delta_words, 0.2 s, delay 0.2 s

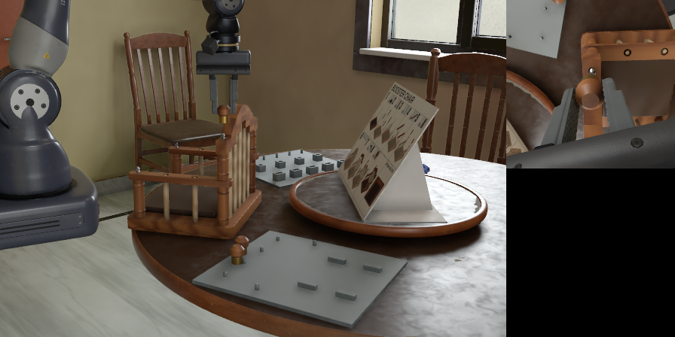R -60 245 1343, 0 100 0, -100 0 -1, 27. Base. Camera 535, 0 27 96, 100 -1 0

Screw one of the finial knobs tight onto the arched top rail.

R left 3 down 3 tipaway 0 close 27 B500500500
